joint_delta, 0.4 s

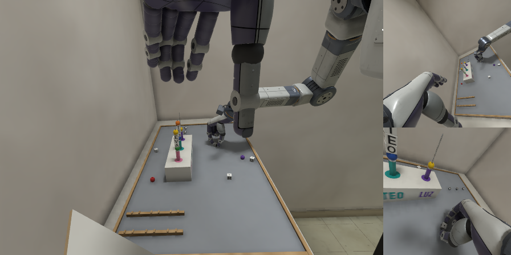R joints -14 32 -6 115 -2 -75 69, 423 -368 31, 6 6 -100, 69 -72 0, 11, tips 15 28 124, 15 66 125, 7 43 74, -10 40 66, -22 39 60. L joints 42 49 -24 120 88 -75 -15, 479 151 363, 11 -23 -97, -40 88 -26, 96, tips 15 12 123, 21 -106 124, 4 -106 125, -13 -107 122, -28 -104 102. Torso joints 850. Base. Camera 493 349 408, 3 -92 -39, -100 -1 -7

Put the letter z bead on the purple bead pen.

R500497497491495509502489t500507500i501491500m500500500r500500500l500500500 L500500500499500500500500 B500500500
